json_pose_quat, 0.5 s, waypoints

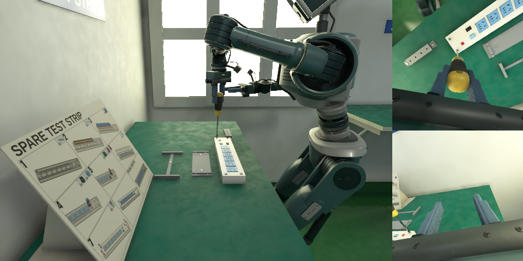R 397 -294 204, 90 44 -6, 44 -90 -2, 58. L 399 -6 203, 1 0 -100, 52 85 1, 32. Base. Camera 208 1062 402, 25 -92 -30, -97 -26 0
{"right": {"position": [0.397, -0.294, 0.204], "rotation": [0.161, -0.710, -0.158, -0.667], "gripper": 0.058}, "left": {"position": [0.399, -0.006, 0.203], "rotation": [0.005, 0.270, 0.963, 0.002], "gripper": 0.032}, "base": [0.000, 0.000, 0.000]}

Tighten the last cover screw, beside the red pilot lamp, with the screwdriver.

{"right": {"position": [0.397, -0.294, 0.205]}, "left": {"position": [0.398, -0.006, 0.209], "rotation": [0.001, -0.122, 0.992, 0.007], "gripper": 0.000}}
